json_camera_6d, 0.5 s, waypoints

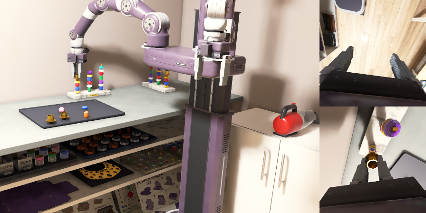R -461 -176 2083, -5 96 26, 97 11 -22, 26. L 166 -91 1219, -5 96 27, 69 23 -69, 94. Base. Camera 534, 5 -96 -26
{"right": {"position": [-0.461, -0.176, 2.083], "rotation": [0.243, -0.244, 0.939, 0.969, 0.109, -0.222], "gripper": 0.026}, "left": {"position": [0.166, -0.091, 1.219], "rotation": [0.724, -0.146, 0.674, 0.688, 0.228, -0.689], "gripper": 0.094}, "base": [0.000, 0.000, 0.000]}

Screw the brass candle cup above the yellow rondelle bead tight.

{"right": {"position": [-0.462, -0.176, 2.084], "rotation": [0.653, -0.167, 0.739, 0.756, 0.206, -0.622], "gripper": 0.000}, "left": {"position": [0.166, -0.091, 1.219], "rotation": [0.724, -0.146, 0.674, 0.688, 0.229, -0.689], "gripper": 0.094}, "base": [0.000, 0.000, 0.000]}
